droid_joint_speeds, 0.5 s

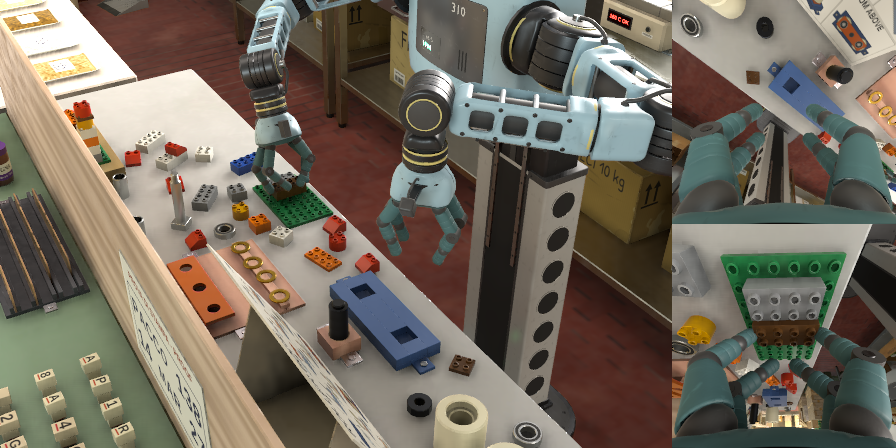R joints 44 63 -65 123 -102 67 54, 368 -139 44, -1 40 -91, -100 1 2, 58, tips 18 -35 131, 19 39 131, -19 14 127, -19 -13 127. L joints 103 81 -96 122 -84 95 -8, 387 322 194, 0 0 -100, 64 -76 0, 44, tips 19 30 131, 19 -30 131, -19 -30 131, -19 30 131. Torso joints 757. Base. Camera 954 1110 899, -39 -72 -57, -87 49 -2

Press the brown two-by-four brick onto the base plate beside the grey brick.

[-0.03, -0.02, -0.02, -0.04, -0.03, -0.04, -0.03, 0.62, 0.002, 0.000, 0.000, 0.000, 0.002, 0.000, 0.000, 0.000, 0.000, 0.000, 0.000, -0.002, 0.00, -0.01, 0.00, -0.01, 0.00, 0.00, 0.00, 0.60, 0.000, 0.000, 0.000, 0.000, 0.000, 0.000, 0.000, 0.000, 0.000, 0.000, 0.000, 0.000, 0.000, 0.000, 0.000, 0.000]
